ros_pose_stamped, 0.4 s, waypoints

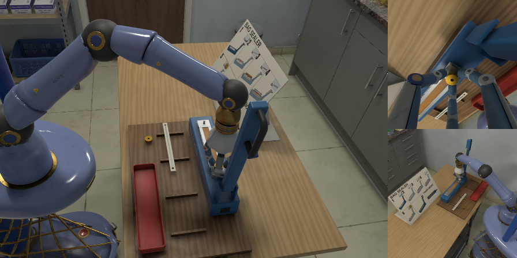R 604 105 108, 0 0 -100, -86 -51 0, 26, tips 0 -21 146, 18 10 147, -18 11 147. Base. Camera 619 -518 818, -11 72 -68, 97 21 7
pose: {position: {x: 0.6045, y: 0.1049, z: 0.1083}, orientation: {x: 0.870, y: -0.493, z: -0.001, w: 0.002}}
gripper: {position: 0.0257}
thumb: {thumb_x: 0.0000, thumb_y: -0.0209, thumb_z: 0.1462}
index: {index_x: 0.0177, index_y: 0.0103, index_z: 0.1468}
middle: {middle_x: -0.0183, middle_y: 0.0106, middle_z: 0.1469}
base: {forward: 0.0000, left: 0.0000, turn_left: 0.000}

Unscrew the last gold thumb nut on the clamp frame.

pose: {position: {x: 0.6047, y: 0.1050, z: 0.1087}, orientation: {x: 0.897, y: -0.442, z: -0.001, w: -0.002}}
gripper: {position: 0.0074}
thumb: {thumb_x: 0.0000, thumb_y: -0.0151, thumb_z: 0.1445}
index: {index_x: 0.0088, index_y: 0.0057, index_z: 0.1433}
middle: {middle_x: -0.0092, middle_y: 0.0050, middle_z: 0.1432}
base: {forward: 0.0001, left: 0.0000, turn_left: 0.000}
